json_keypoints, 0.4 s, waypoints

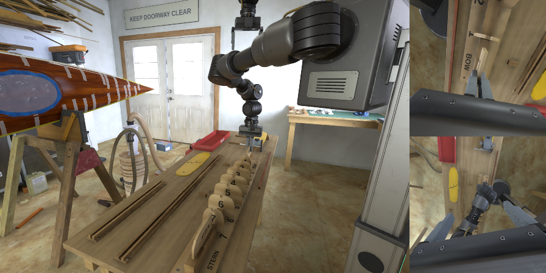R 500 -1 601, 0 0 -100, -65 -76 0, 110. L 446 -8 109, 0 0 -100, 88 48 0, 5. Base. Camera -179 776 455, 76 -59 -28, -62 -79 0
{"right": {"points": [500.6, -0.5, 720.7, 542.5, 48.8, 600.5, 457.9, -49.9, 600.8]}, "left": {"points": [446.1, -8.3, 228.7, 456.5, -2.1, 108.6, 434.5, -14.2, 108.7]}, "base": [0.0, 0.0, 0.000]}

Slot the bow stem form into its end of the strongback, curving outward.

{"right": {"points": [500.3, 0.4, 720.7, 542.3, 49.6, 600.5, 457.6, -49.0, 600.9]}, "left": {"points": [446.6, -6.0, 215.9, 455.3, -1.4, 95.9, 437.6, -11.2, 95.9]}}
